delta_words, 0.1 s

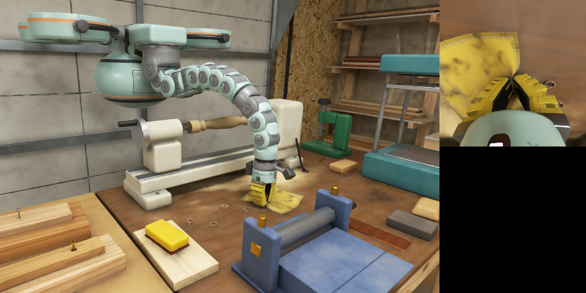R 138 389 794, 1 100 -4, -64 -3 -77, 0. Camera 405, 1 28 96, 100 -3 0

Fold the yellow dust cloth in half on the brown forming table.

R right 6 up 7 away 5 tipnear 6 tipleft 6 close 1
